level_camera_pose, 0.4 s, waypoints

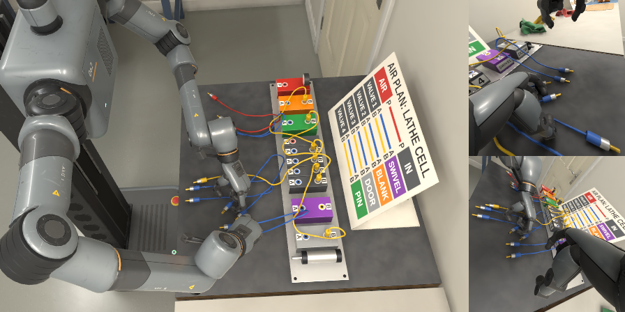R -28 1018 389, 0 100 -1, 54 1 84, 39, tips 17 9 116, 27 84 117, 6 44 75, -13 40 67. L -75 1135 559, -36 88 -30, -77 -10 64, 25, tips 17 -18 108, 26 -74 109, 6 -44 75, -13 -40 66. Base. Camera 1137, -4 84 54, 100 5 0
R493754347500600499554501584039t500500500i500500500m500500500r500500500 L481784390464588470423490564025t500500500i500500500m500500500r500500500 B500500500

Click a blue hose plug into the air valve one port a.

Rt500499500 L482784389464588470423490563017t500496500i499508500
